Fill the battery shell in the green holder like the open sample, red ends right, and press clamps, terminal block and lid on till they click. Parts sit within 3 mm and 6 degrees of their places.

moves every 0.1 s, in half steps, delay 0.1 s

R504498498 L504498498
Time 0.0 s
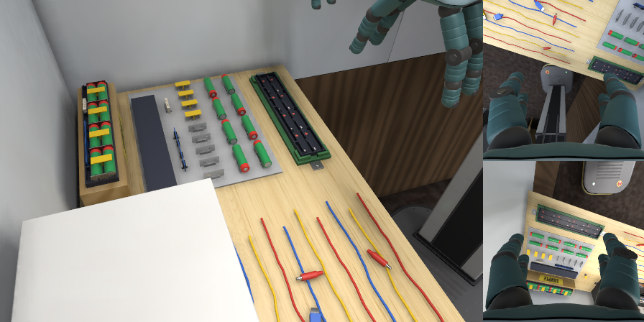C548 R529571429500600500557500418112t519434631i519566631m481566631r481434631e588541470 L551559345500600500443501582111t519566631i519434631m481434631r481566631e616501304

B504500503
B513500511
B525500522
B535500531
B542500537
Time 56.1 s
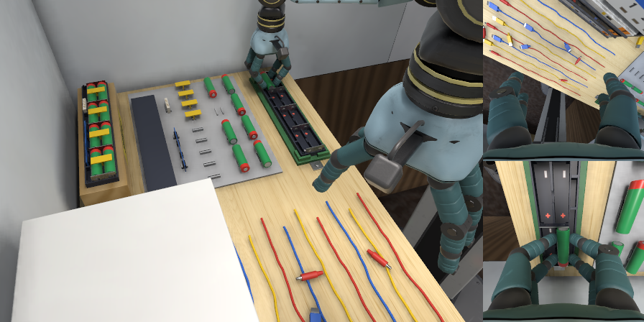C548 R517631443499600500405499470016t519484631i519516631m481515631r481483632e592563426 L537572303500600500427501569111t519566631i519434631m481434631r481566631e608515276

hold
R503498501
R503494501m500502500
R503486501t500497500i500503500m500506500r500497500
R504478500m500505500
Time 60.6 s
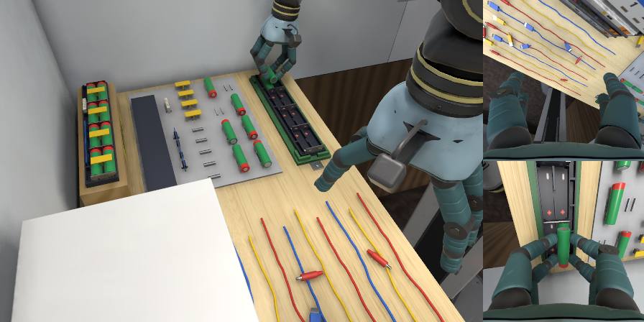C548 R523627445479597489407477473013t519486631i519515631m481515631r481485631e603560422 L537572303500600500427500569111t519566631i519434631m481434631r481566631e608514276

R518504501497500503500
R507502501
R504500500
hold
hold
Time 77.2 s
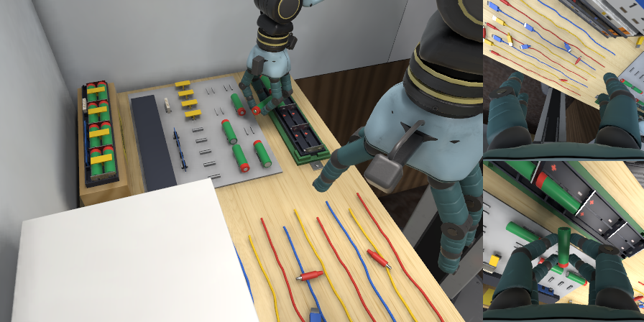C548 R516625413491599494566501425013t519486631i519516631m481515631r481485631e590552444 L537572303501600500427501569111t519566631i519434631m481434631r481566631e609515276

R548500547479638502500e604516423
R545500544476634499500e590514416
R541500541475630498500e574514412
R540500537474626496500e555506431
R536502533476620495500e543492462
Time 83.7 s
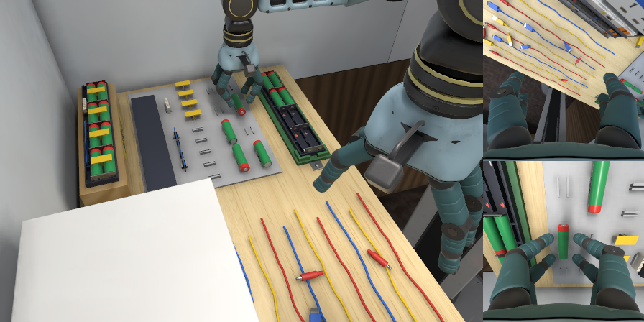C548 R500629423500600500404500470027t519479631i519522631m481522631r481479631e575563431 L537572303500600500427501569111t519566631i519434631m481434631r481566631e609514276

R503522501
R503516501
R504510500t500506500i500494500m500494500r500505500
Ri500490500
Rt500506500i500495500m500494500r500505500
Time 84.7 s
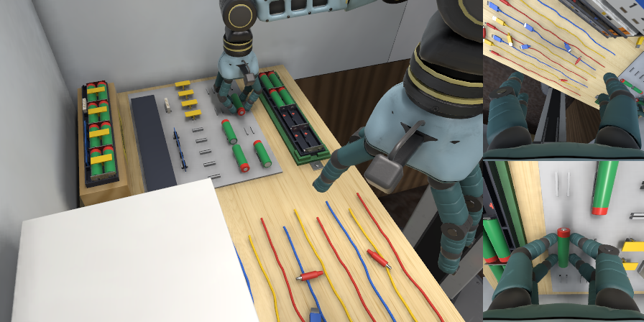C548 R500633423500600500404500470016t519484632i519517631m481515632r481484632e575563430 L537572303500600500427501569111t519566631i519434631m481434631r481566631e609514276

Rt500509496i500485494m500486494r500513495
R502492499
R503486501
R503474501m500487495
R504468500500498500500
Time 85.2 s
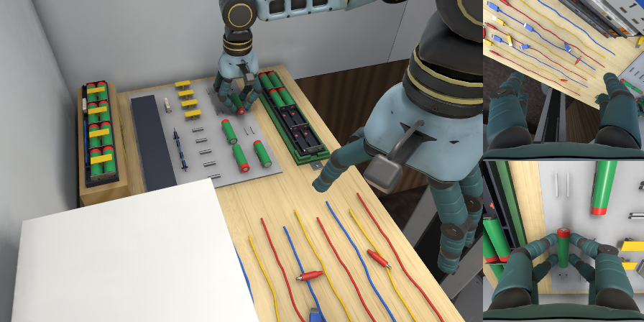C548 R500632423500600500404500470013t519486631i519515631m481515631r481485631e575563431 L537572303500600500427501569111t519566631i519434631m481434631r481566631e609514276

R508466494500480500500
R514468487500458500500
R526474478500430500500
R537482469498408501500
R548490460498390501500
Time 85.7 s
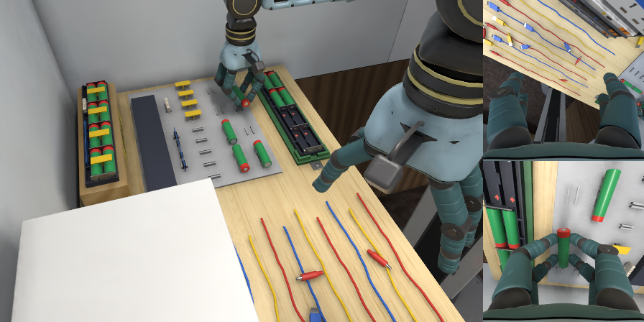C548 R502626420500600500417500444013t519486631i519515631m481515631r481485631e577559437 L537572303500600500427501569111t519566631i519434631m481434631r481566631e609514276

R555494451496380500500
R562498446496372500500
R565498442496366500500e496456552
R567500443496362502500e486454549
R565500444494360502500e474452546
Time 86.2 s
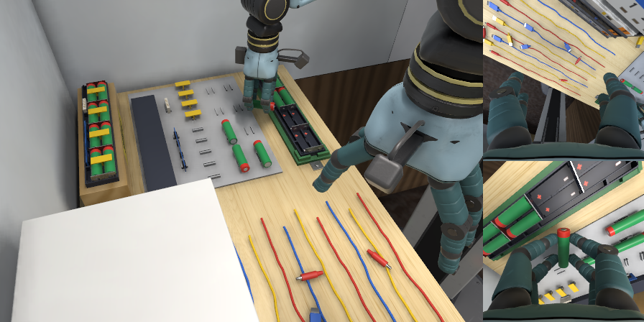C548 R514625409500600498497498400013t519486631i519515631m481515631r481485631e578550449 L537572303500600500427501569111t519566631i519434631m481434631r481566631e609515276

R562500447494362502500
R558498452494366502500
R553498456495372504500
R546498459495378504500
R540500466495388504500e438464513
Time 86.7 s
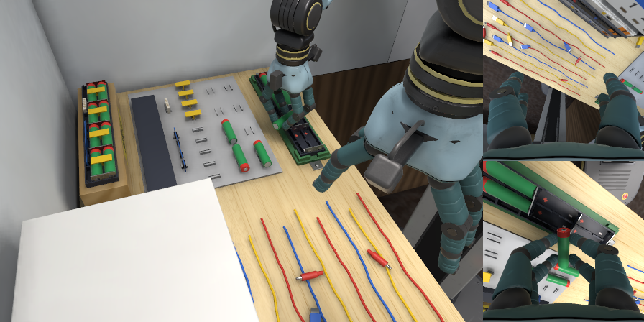C548 R527625398501600495584497447013t519486631i519515631m481515631r481485631e567539457 L537572303500600500427501569111t519566631i519434631m481434631r481566631e609514276

R532504473497398503500e441472505
R524506479497410503500
R518506486497424503500
R512506493497442503500
R507504497499460503500
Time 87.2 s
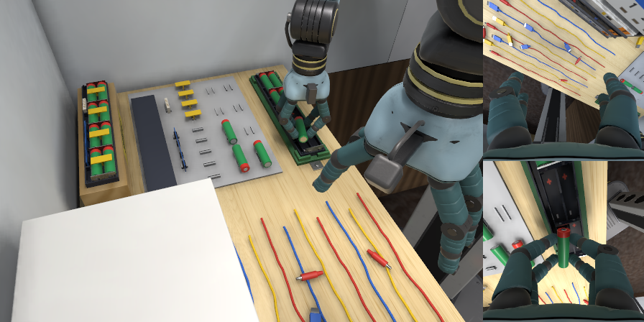C548 R532626393502600495599499511013t519486631i519515631m481515631r481485631e557534457 L537572303500600500427501569111t519566631i519434631m481434631r481566631e609514276

R506504498498476501500
hold
hold
hold
hold
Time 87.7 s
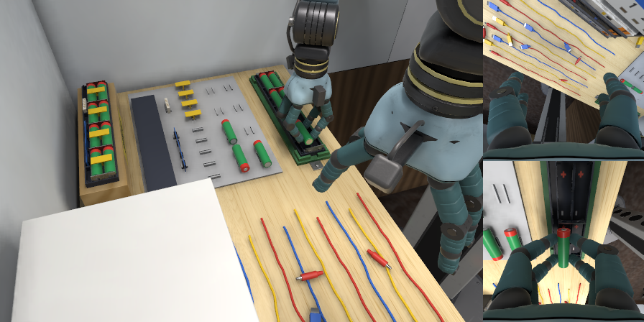C548 R533627392502600494596500530013t519486631i519515631m481515631r481485631e553532457 L537572303500600500427501569111t519566631i519434631m481434631r481566631e609514276

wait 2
R503504501
R501508502
R500512500
R502512499
R502512499
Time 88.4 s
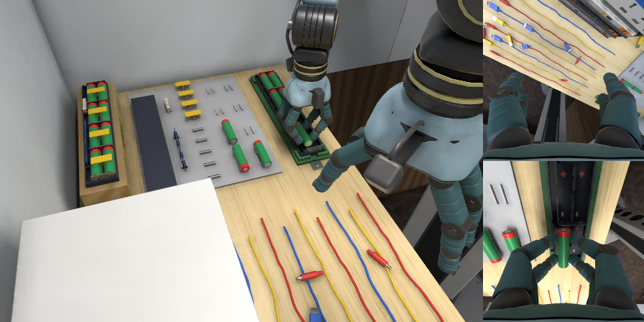C548 R533629392502600494596500529013t519486631i519515631m481515631r481485631e553533456 L537572303500600500427501569111t519566631i519434631m481434631r481566631e609514276

R503510501
R502504504
R502502504t500508498r500513495
R502500504505500502500
R502502499510500504500
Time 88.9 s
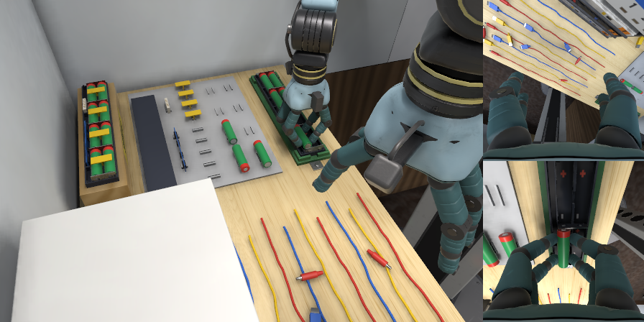C548 R533631393502600494596500529013t519486631i519515631m481515631r481485631e553534456 L537572303500600500427501569111t519566631i519434631m481434631r481566631e609514276

R501502497510500504500
R503500497507500501500
R502500499
R502500499
hold
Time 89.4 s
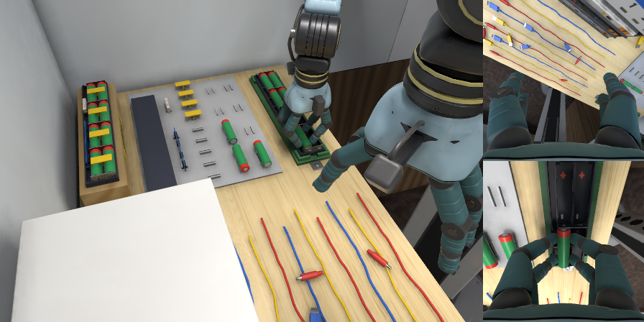C548 R533631392501600500596499529013t519486631i519515631m481515631r481485631e553536455 L537572303500600500427501569111t519566631i519434631m481434631r481566631e609514276

hold
Rt500504499i500493498m500493498r500506498
Rt500501500i500501500m500501500r500501500
Rt500498500i500502500m500502500r500498500
Rt500496500i500503500m500503500r500496500
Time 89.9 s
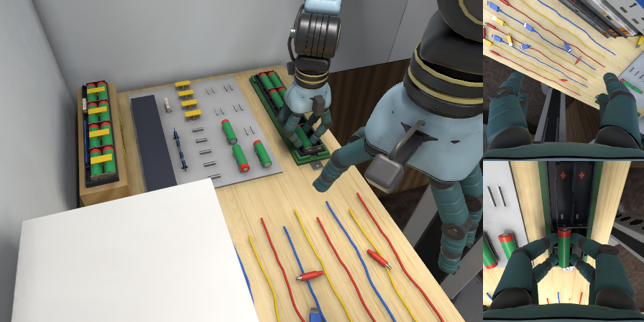C548 R533631392501600500596499529015t519486631i519517632m481516632r481485631e553536455 L537572303500600500427501569111t519566631i519434631m481434631r481566631e609514276

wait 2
Rt500496501i500500499r500496501
Rt500495501r500495501
R500496500
R500490500t500494501r500494501
R500484500t500490501i500503501m500503500r500493501e502494504
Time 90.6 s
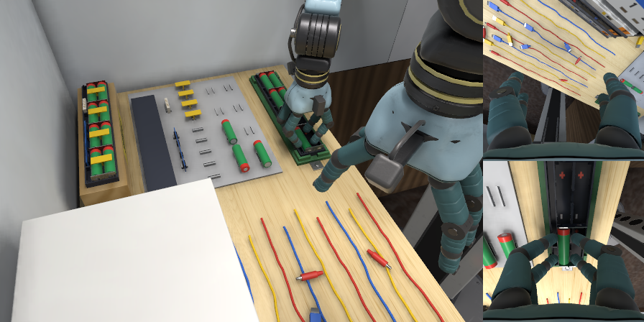C548 R533631392501600500596499529020t519483631i519519631m481519632r481481631e553536455 L537572303500600500427501569111t519566631i519434631m481434631r481566631e608514276

R504476498t500495500i500503500r500498500
R488474492t500499499
R459478480501500502500i500501500
R427488466t500502500
R405500455e458538453
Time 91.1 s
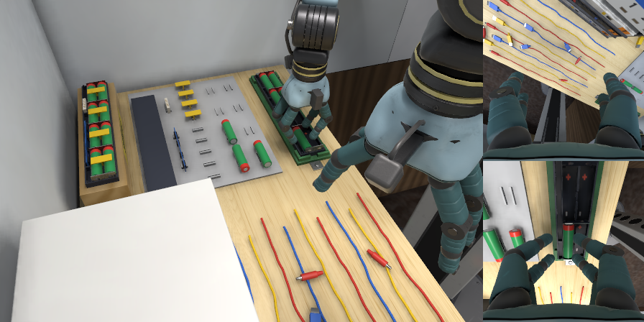C548 R529626390500600500596500529028t519477631i519522631m481521632r481478631e549536453 L537572303500600500427501569111t519566631i519434631m481434631r481566631e609514276

R408506457
R431508466
R462506481
R486504493
hold
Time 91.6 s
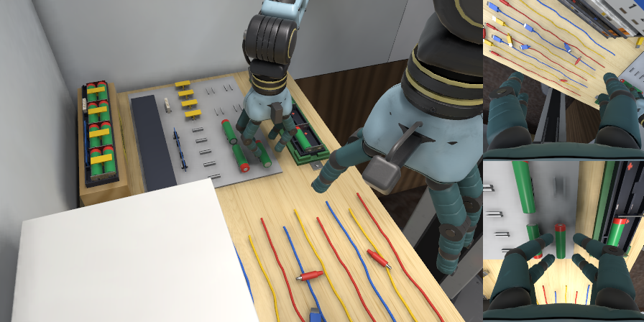C548 R512628383501600500596499529027t519478631i519522631m481521632r481478631e544542446 L537572303500600500427501569111t519566631i519434631m481434631r481566631e609514276

hold
hold
hold
hold
hold
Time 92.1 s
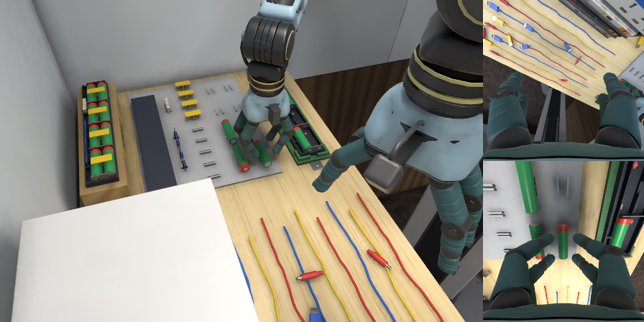C548 R512628383500600500596500529027t519478631i519522631m481521632r481478631e544542445 L537572303500600500427501569111t519566631i519434631m481434631r481566631e609514276

R502508499500502500500
R502518499
R502524499
R503522501
R503516501
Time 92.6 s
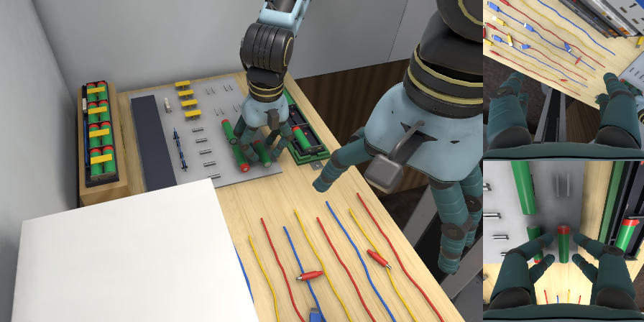C548 R512632383500600500596500529027t519478631i519522631m481521632r481478631e544544444 L537572303500600500427501569111t519566631i519434631m481434631r481566631e609514276

Rt500506500i500495500m500493500r500506500
R502504499r500511500
Rt500506500i500495500r500507500
Rt500506500i500495500m500494499r500505500
R503498501i500495500m500498499r500500499
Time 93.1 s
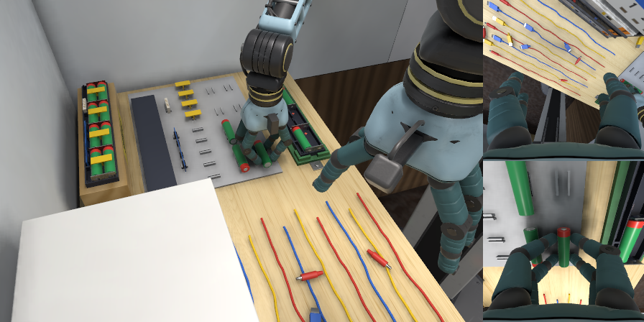C548 R512633383500600500596500529016t519485632i519517631m481516632r481485631e544545443 L537572303500600500427501569111t519566631i519434631m481434631r481566631e609514276

Rt500503499i500496499m500494498r500505499
Rt500505497i500491496m500490496r500510496
Rt500508496i500487494m500485494r500515494
Rt500509496i500487494
R503492501
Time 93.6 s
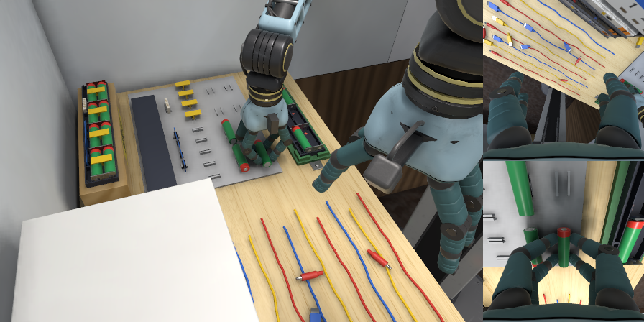C548 R512633383500600500596500529013t519486631i519515631m481515631r481486631e544545444 L537572303500600500427501569111t519566631i519434631m481434631r481566631e609514276

R503486501t500508497
R502474499
R510468502499500503500
R543468519496500510500e522468541
R585474536490500517500e551454565
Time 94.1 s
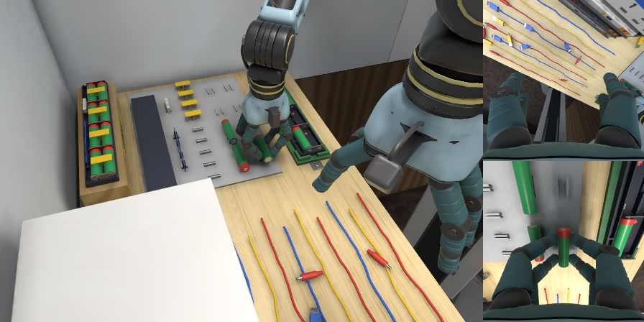C548 R513629383499600499596501529013t519486631i519516631m481515631r481486631e544543445 L537572303500600500427501569111t519566631i519434631m481434631r481566631e609514276

R626484551485500526500e591446581
R643492557482500529500e620446577
R620496547484500524500e616456557
R583500532488500518500e587472531
R541502515e547486513
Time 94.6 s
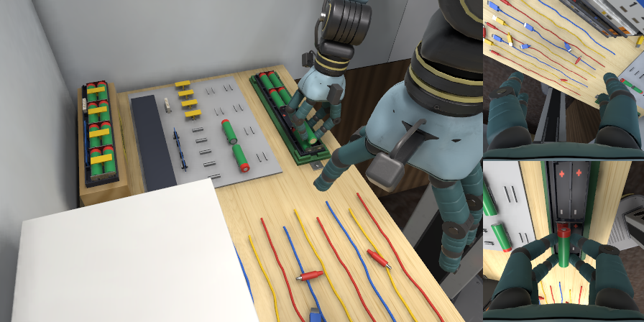C548 R538627393480597488594522527013t519486631i519516631m481515631r481486631e567531461 L537572303500600500427501569111t519566631i519434631m481434631r481566631e609514276

R518504506
hold
hold
hold
hold
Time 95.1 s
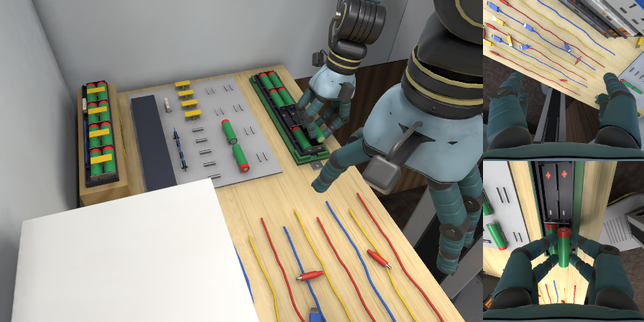C548 R540627394479597487593524527013t519486631i519516631m481515631r481486631e569530462 L537572303501600500427501569111t519566631i519434631m481434631r481566631e609514276

hold
hold
hold
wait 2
R503502501
R501506502
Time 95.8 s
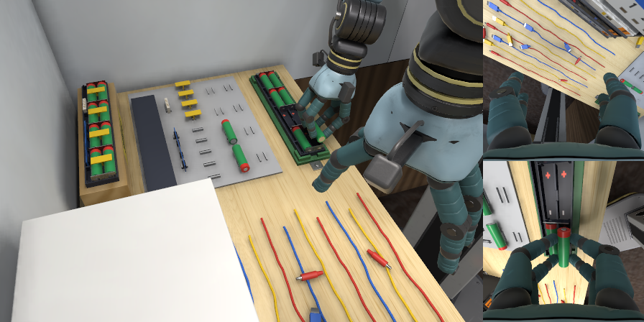C548 R540627394479597487593524527013t519486631i519516631m481515631r481486631e569530462 L537572303500600500427501569111t519566631i519434631m481434631r481566631e609514276

R500510500500498500500
R500512500
R502512499
R503510501
R503504503
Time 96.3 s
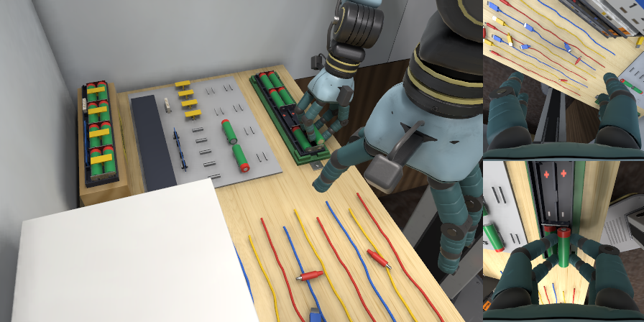C548 R540630394479597487593524528013t519486631i519516631m481515631r481486631e569532461 L537572303500600500427501569111t519566631i519434631m481434631r481566631e609514276

R502502504
R502502504505500502500
R503502501510500502500
R504502498510500502500
R502500499507500501500
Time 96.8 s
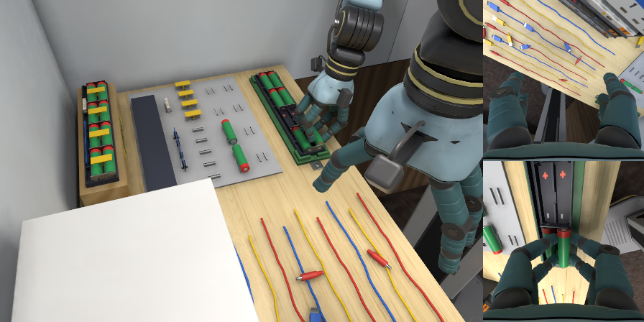C548 R540631395478597489593524528013t519486631i519516631m481515631r481486631e569533460 L537572303500600500427501569111t519566631i519434631m481434631r481566631e609514276

hold
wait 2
R502500499t500506498i500490497m500489496r500510496
Rt500502499i500497499m500496499r500504499
Rt500499500i500501500m500501500r500499500
Rt500497500i500503500m500503500r500497500
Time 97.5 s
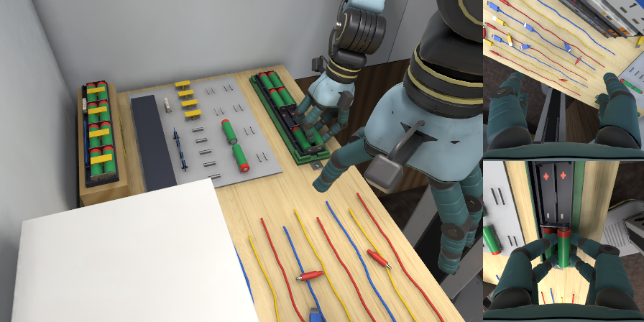C548 R540631394478597492593523529014t519485631i519516631m481515631r481485631e569534460 L537572303500600500427501569111t519566631i519434631m481434631r481566631e608514276

hold
hold
R502498499m500502500
R502494499t500498500i500499500
R502486499t500500501i500496500m500497500r500501501
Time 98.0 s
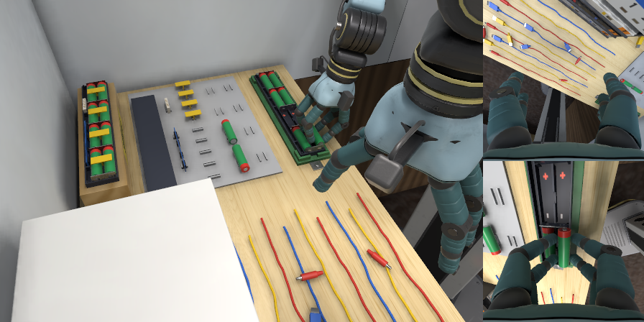C548 R540631394478597492593523529018t519484630i519519631m481518631r481484631e569534460 L537572303500600500427501569111t519566631i519434631m481434631r481566631e608514276

R502478499t500502500i500495499m500495499r500504499
R500472500t500506498i500491497m500490497r500509497
R478474500t500509497i500488495m500487495r500513495
R449480498501500497500t500501500i500499500m500499500r500501500e462494497
R406488494503500492500t500496502i500504502m500505502r500495502e428500485
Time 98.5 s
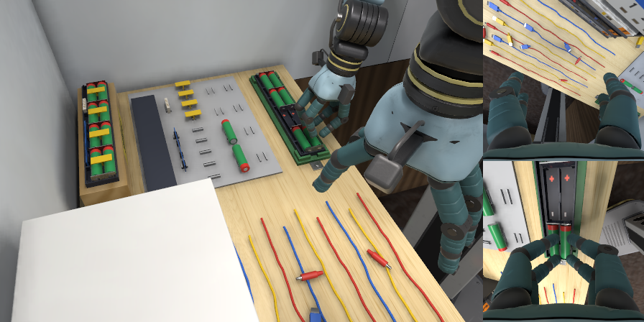C548 R538626394478597492593523529002t519490629i519509628m481508628r481492628e565531461 L537572303500600500427501569111t519566631i519434631m481434631r481566631e609514276

R367492489505500487500e399502471
R335492485506500484500t500497501m500505502r500495502e379502456
R317492484506502482500i500502501e382506441
R315492485506502482500e397516431
R323494488505502485500e416530420
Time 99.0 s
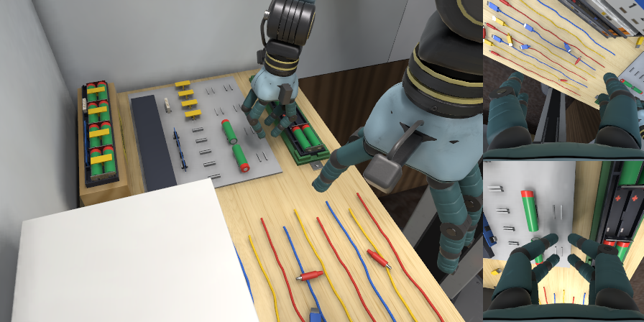C548 R505625392489599497595512530013t519485631i519514631m481515631r481485631e542533451 L537572303500600500427501569111t519566631i519434631m481434631r481566631e609514276

R343496488503502488500e435542414
R365500488502502490500e448548409
R398506489503500492500
R426510490502500495500
R456512493503500497500
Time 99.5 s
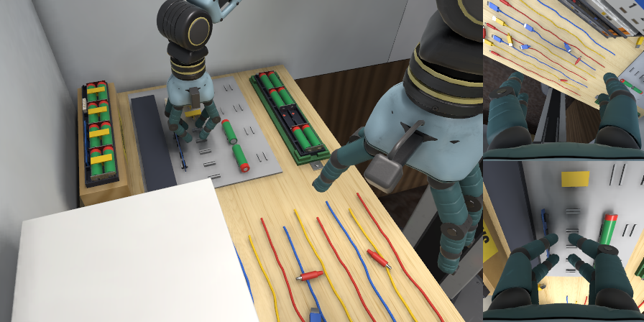C548 R474626390499600499596501529013t519485631i519515631m481515631r481485631e530542432 L537572303500600500427501569111t519566631i519434631m481434631r481566631e609514276

R477510497
R493506499
R500504500
hold
hold
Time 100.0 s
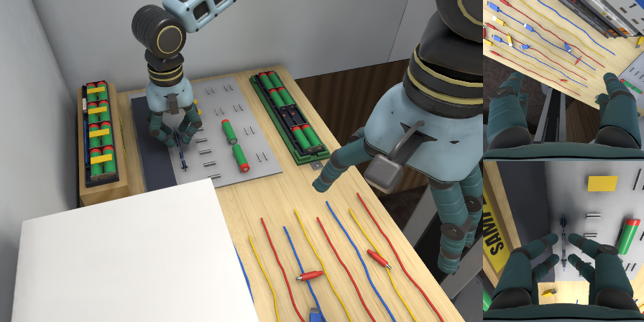C548 R469628390500600500596500529013t519485631i519515631m481515631r481485631e528543428 L537572303500600500427501569111t519566631i519434631m481434631r481566631e609514276

hold
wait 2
R504508500
R504516500
R504522500
R504520498
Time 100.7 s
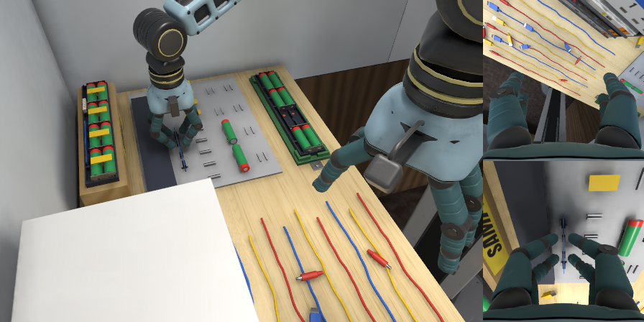C548 R469630390500600500596500529013t519485631i519515631m481515631r481485631e529545427 L537572303500600500427501569111t519566631i519434631m481434631r481566631e609514276

R504514498
R502508499t500505500i500495500m500495500r500505500
R503502501
Rt500505500m500495500r500505500
Rt500505500i500495500m500495500r500505500
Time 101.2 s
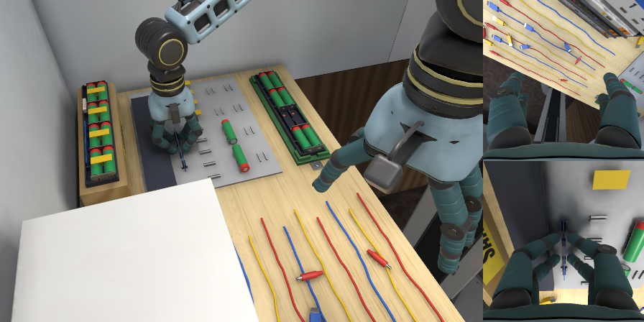C548 R469633389500600500596500529006t519489631i519511631m481511631r481489631e529546425 L537572303500600500427501569111t519566631i519434631m481434631r481566631e609514276

Rt500505500i500495500m500495500r500505500
Rt500505500m500495500r500505500
Rt500501499i500499499m500498499r500502499
R504492500t500504498i500494497m500493497r500506497
R504486500t500507496i500489494m500488494r500511494
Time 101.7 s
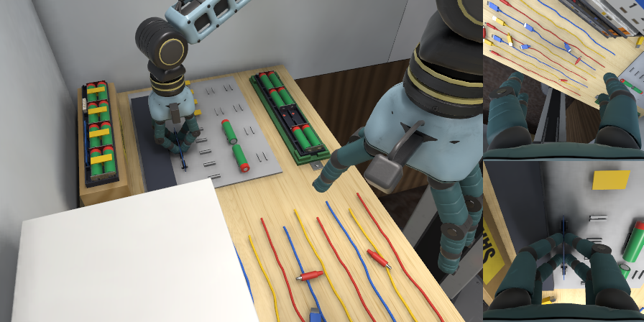C548 R469633390500600500596500529000t519493631i519508631m481508632r481493631e529545425 L537572303500600500427501569111t519566631i519434631m481434631r481566631e609514276

R503474501t500508496i500487494m500487493r500512494
R505466502
R528464510498500505500m500488494
R557468522496500510500t500506497i500489495
R593476535493500518500e522416608
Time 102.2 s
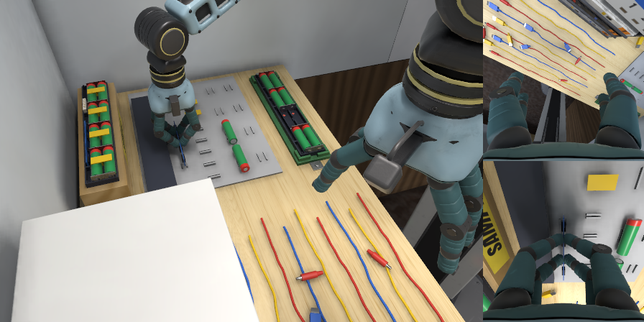C548 R471627390498600500596502529000t519494630i519507630m481506631r481494631e531541434 L537573303501600500427501569111t519566631i519434631m481434631r481566631e609514276

R621482544492500523500e498358603
R631488542490500522500e462322559
R626494531490498517500e423318487
R620502523489498511500e421358447
R618502528491498508500e450412454 Le499504503
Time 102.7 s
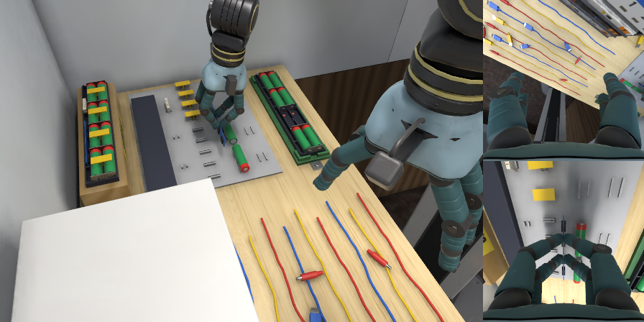C548 R494624399480598495594521528000t519494630i519507630m481506631r481494631e523508443 L537572303500600500427501569111t519566631i519434631m481434631r481566631e609515276

R627504539490500513500
R632502546488500518500
R621504540488500518500
R597504529489500515500
R562506517493500509500
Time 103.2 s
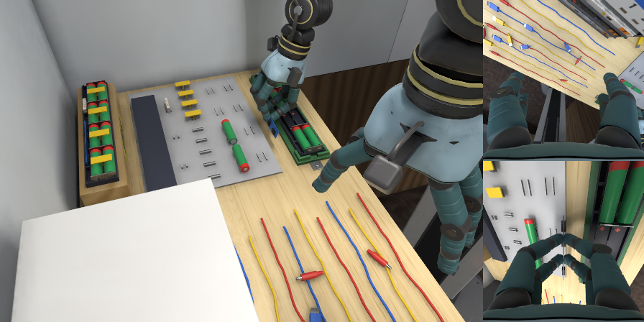C548 R518625406470595488591532527000t519494630i519507630m481506631r481494631e522504443 L537572303500600500427501569111t519566631i519434631m481434631r481566631e609515276

R536504509496500506500
R517504504
hold
hold
hold
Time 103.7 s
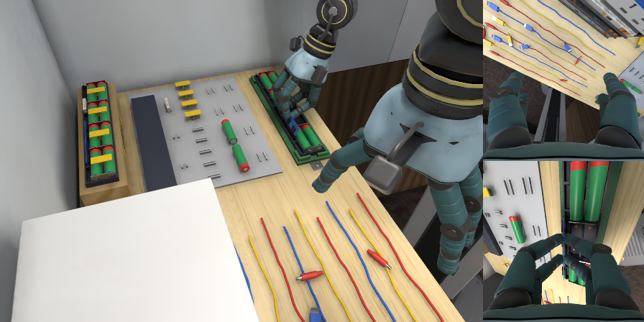C548 R526627408465593485589537526000t519494630i519507630m481506631r481494631e524508445 L537572303500600500427501569111t519566631i519434631m481434631r481566631e609515276

hold
R500500500
hold
hold
hold
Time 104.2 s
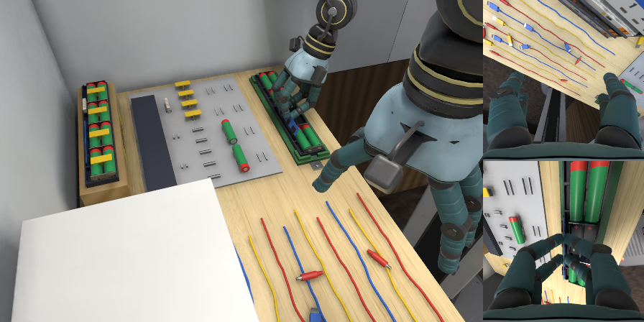C548 R526627408466593485589537526000t519494630i519507630m481506631r481494631e524508445 L537572303500600500427501569111t519566631i519434631m481434631r481566631e609515276

R503506501
R503514501
R503516501
R503514501
R501508502
R502504504503500501500
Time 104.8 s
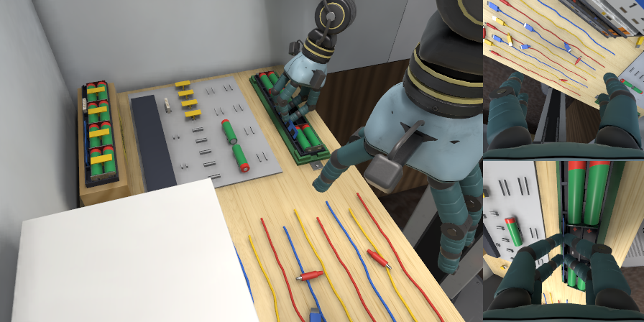C548 R526630409465593485589537526000t519494630i519507630m481506631r481494631e526511447 L537572303500600500427501569111t519566631i519434631m481434631r481566631e609515276

R501502502505500502500
R503502501508500503500
R504500500
R504500500506500498500
R502500499506500484500
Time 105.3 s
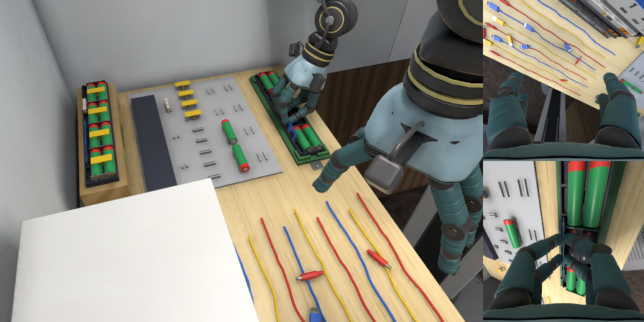C548 R526630409464593489589537527000t519494630i519507630m481506631r481494630e527513447 L537572303500600500427501569111t519566631i519434631m481434631r481566631e609515276

R497502499511500469500
R493502499514500457500
R490500498516500450500
R490500496513500458500
R494498496506500469500
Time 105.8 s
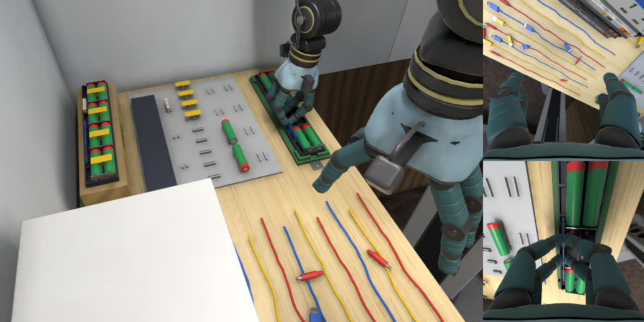C548 R525631409490600498595510530000t519494630i519507630m481506631r481493630e524509445 L537573303500600500427501569111t519566631i519434631m481434631r481566631e609515276

hold
hold
hold
hold
hold
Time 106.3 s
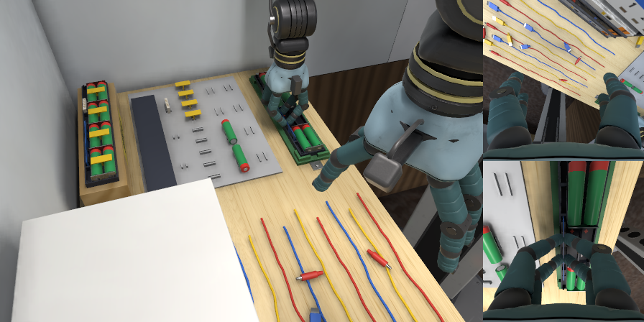C548 R525631408500600500596500529000t519494630i519507630m481506631r481494630e524509445 L537572303500600500427501569111t519566631i519434631m481434631r481566631e609515276

hold
hold
Rt500503499i500494498m500494498r500506498
Rt500501500i500501500m500501500r500501500
Rt500498500i500502500m500502500r500498500
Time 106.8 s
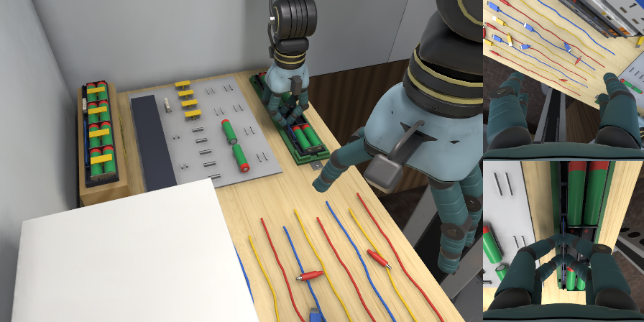C548 R525631408500600500596500530000t519493630i519507631m481507631r481493631e524509445 L537572303500600500427501569111t519566631i519434631m481434631r481566631e609515276

Rt500496500i500504500m500504500r500496500
Rt500495500i500504500m500504500r500495500
Ri500503500m500504500
Rt500497500i500503500m500503500r500497500
Rm500502500r500498500
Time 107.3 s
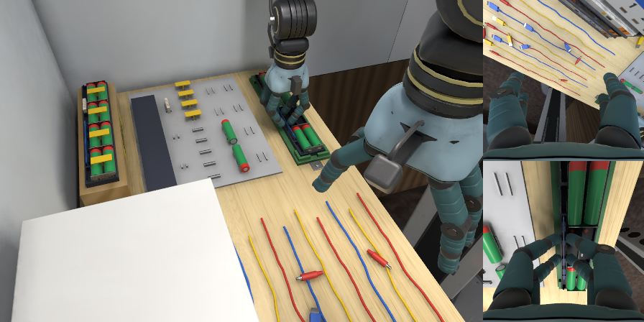C548 R525631408500600500596500530007t519488631i519512631m481512631r481488631e524509445 L537572303500600500427501569111t519566631i519434631m481434631r481566631e609515276

R502496499t500498500i500502500r500498500
R502490499m500501500
R502482499t500492500i500508500m500508500r500492500
R504474500m500508500r500492500
R481472495i500507500
